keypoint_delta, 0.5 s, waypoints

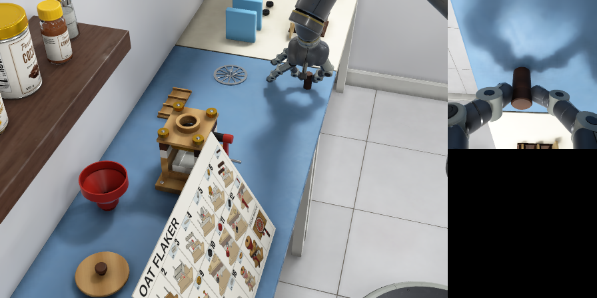R 239 1053 1474, 10 93 36, -96 0 29, 17, tips 0 -22 175, 30 106 171, 0 18 177, -30 107 171. Base. Camera 1098, 0 67 74, 100 1 0

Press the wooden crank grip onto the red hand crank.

R500483500485500504513500495t500522490i500493504m500465482r500502499 B500500500
